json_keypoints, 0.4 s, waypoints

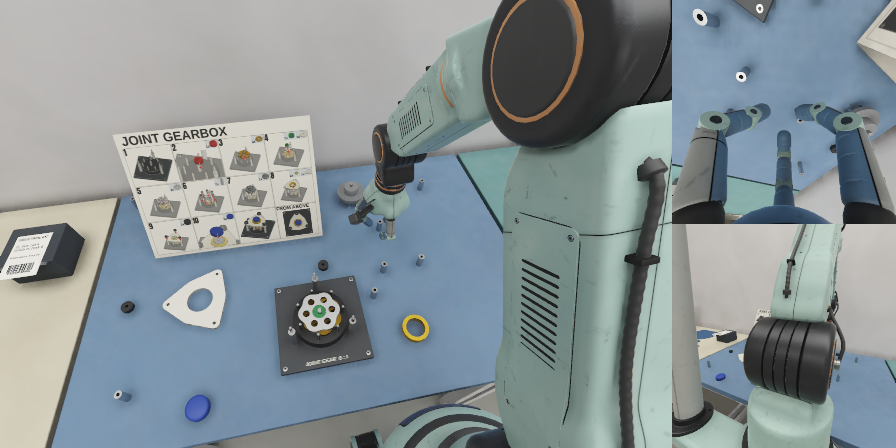R 463 17 103, 8 -1 -100, 100 3 8, 33, tips 0 -26 146, 21 12 146, -20 12 145. Base. Camera 43 197 700, 59 -11 -80, -18 -98 0
{"arm": {"points": [452.8, 17.2, 222.1, 436.5, 15.7, 100.4, 489.2, 17.4, 104.7], "thumb": [0.0, -26.1, 145.6], "index": [20.7, 12.2, 145.6], "middle": [-20.0, 11.7, 145.3]}, "base": [0.0, 0.0, 0.000]}

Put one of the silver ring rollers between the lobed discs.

{"arm": {"points": [529.2, -55.8, 210.3, 522.1, -57.2, 89.7, 548.5, -55.5, 91.1], "thumb": [0.0, -18.1, 143.6], "index": [11.7, 6.6, 142.4], "middle": [-11.7, 7.0, 142.5]}}
